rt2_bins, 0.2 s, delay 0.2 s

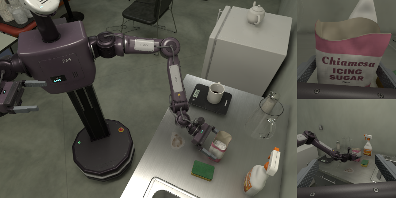R 345 -69 430, 24 97 -7, 97 -24 5, 110. L 611 592 71, 78 57 -26, 59 -81 0, 110. Camera 939 171 1009, -60 17 -78, 32 95 -4

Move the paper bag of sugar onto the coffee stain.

0 128 128 128 128 128 128 0 128 129 128 128 128 128 68
